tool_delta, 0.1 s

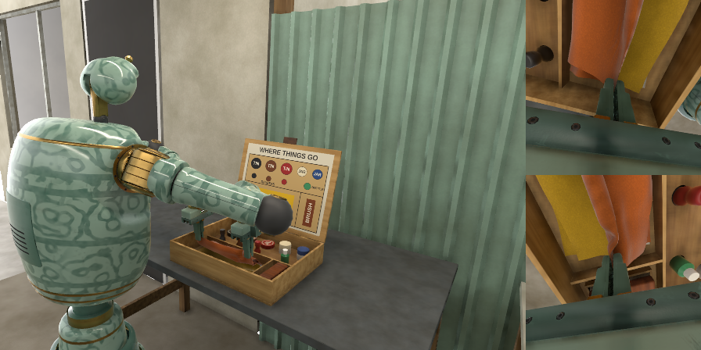R -28 518 1042, 6 100 7, 58 -10 81, 3. L -212 520 1170, 5 100 8, -58 10 -81, 3. Base. Camera 599, 1 23 97, 100 -4 0

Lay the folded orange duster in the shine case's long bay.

R500486512498500500497 L501515512502500500497
